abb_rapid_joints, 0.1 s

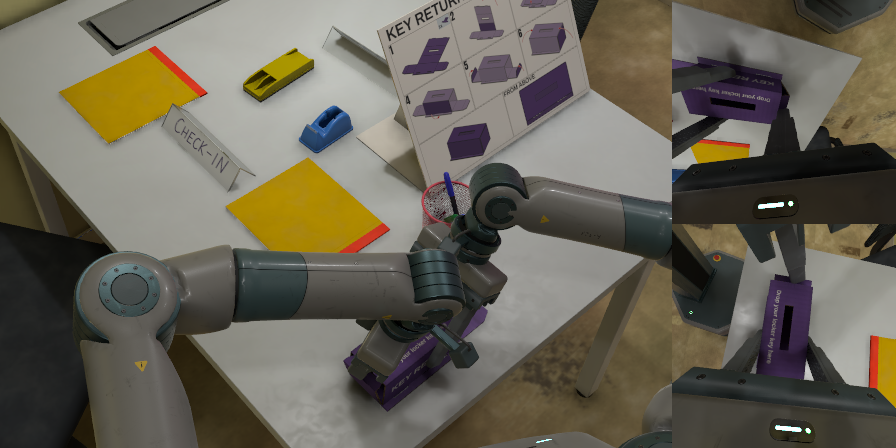R joints 61 63 -60 120 -80 80 -49, 486 -243 37, -6 47 -88, 98 19 3, 72. L joints 102 -9 -99 104 -93 92 -36, 469 -138 72, 28 16 -95, -53 85 -1, 0. Torso joints 544. Camera -63 219 1142, 55 -33 -77, -51 -86 1
T_ROB_R: MoveAbsJ [60.9,62.5,-59.7,119.5,-79.7,79.8,-48.6], vmax, fine, tool0;
T_ROB_R: g_MoveTo 72.2;
T_ROB_L: MoveAbsJ [101.9,-8.9,-99.1,103.7,-92.6,91.5,-36.2], vmax, fine, tool0;
T_ROB_L: g_MoveTo 0.0;
Set_torso [544.0];

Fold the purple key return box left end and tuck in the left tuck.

T_ROB_R: MoveAbsJ [60.9,62.2,-59.9,119.5,-80.0,80.0,-48.5], vmax, fine, tool0;
T_ROB_R: g_MoveTo 64.9;
T_ROB_L: MoveAbsJ [102.2,-8.8,-98.8,103.8,-92.6,91.5,-36.1], vmax, fine, tool0;
